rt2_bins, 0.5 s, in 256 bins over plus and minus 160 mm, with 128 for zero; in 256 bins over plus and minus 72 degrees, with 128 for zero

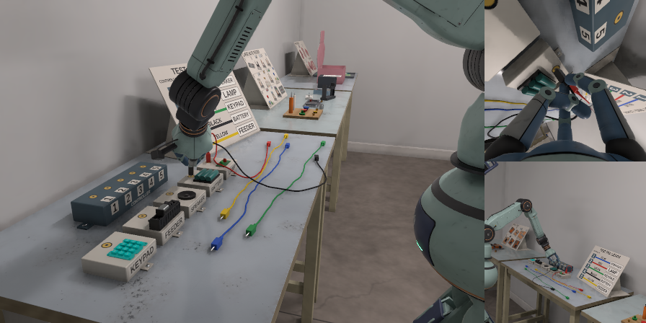R 580 -82 67, 33 -56 -76, 37 -66 65, 15, tips 0 28 101, 8 3 146, -9 3 146. Base. Camera 191 722 378, 29 -90 -33, -95 -31 0

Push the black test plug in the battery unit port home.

0 128 128 116 128 129 128 250 128 128 128 134 124 130 123 126 130 128 128 128
